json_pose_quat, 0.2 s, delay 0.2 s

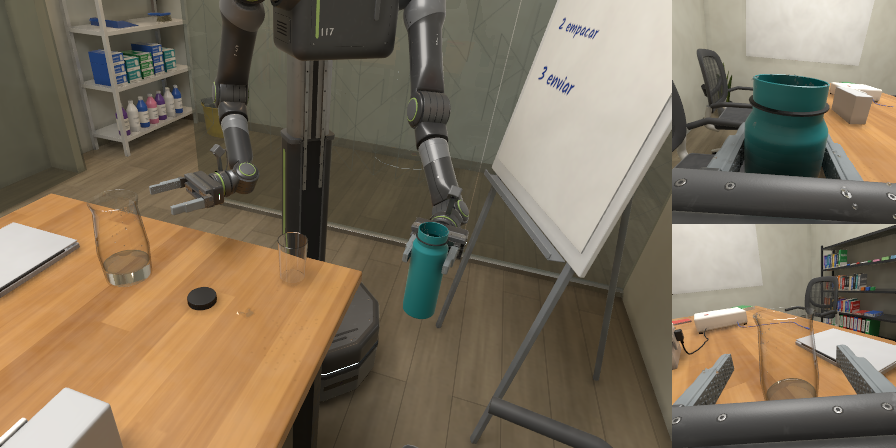R 209 -491 169, 26 -97 0, -97 -26 0, 110. L 647 -75 179, 62 -78 0, -78 -62 0, 67. Camera 1181 -563 665, -76 41 -51, 44 90 6
{"right": {"position": [0.209, -0.491, 0.169], "rotation": [0.431, 0.561, -0.429, 0.561], "gripper": 0.110}, "left": {"position": [0.647, -0.075, 0.179], "rotation": [0.305, 0.638, -0.308, 0.636], "gripper": 0.067}}

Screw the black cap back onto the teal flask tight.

{"right": {"position": [0.210, -0.491, 0.169], "rotation": [0.431, 0.564, -0.427, 0.560]}, "left": {"position": [0.647, -0.075, 0.180], "gripper": 0.057}}
